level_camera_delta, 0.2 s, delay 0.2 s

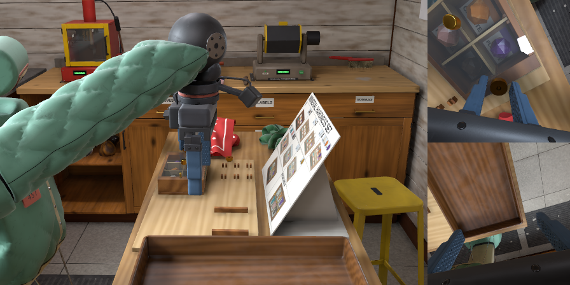R -26 312 735, 0 100 0, -10 0 -100, 110. L -95 549 1490, 0 100 -1, -66 1 75, 34. Camera 628, 0 34 94, 100 1 0

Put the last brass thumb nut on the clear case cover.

R500500500 L508472503500496500500
